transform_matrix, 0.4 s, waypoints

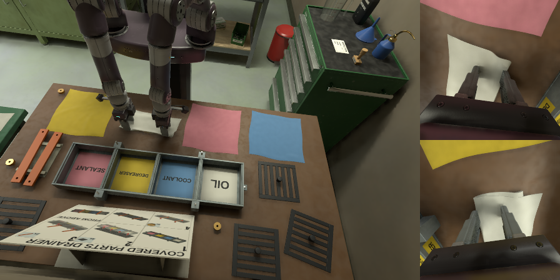R 382 -86 20, 1 0 -100, -100 0 -1, 43. L 388 84 19, 0 0 -100, 100 1 0, 43. Base. Camera 916 264 812, -53 2 -85, -9 99 8
right matrix: -0.002 -1.000 0.008 0.382 -1.000 0.002 -0.003 -0.086 0.003 -0.008 -1.000 0.020; gripper: 0.043
left matrix: -0.009 1.000 -0.003 0.388 1.000 0.009 0.001 0.084 0.001 -0.003 -1.000 0.019; gripper: 0.043
base: 0.000 0.000 0.000

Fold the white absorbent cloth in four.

right matrix: -0.002 -1.000 0.009 0.382 -1.000 0.002 -0.002 -0.086 0.002 -0.009 -1.000 0.014
left matrix: -0.009 1.000 -0.001 0.388 1.000 0.009 0.000 0.084 0.000 -0.001 -1.000 0.014
base: 0.000 0.000 -0.001
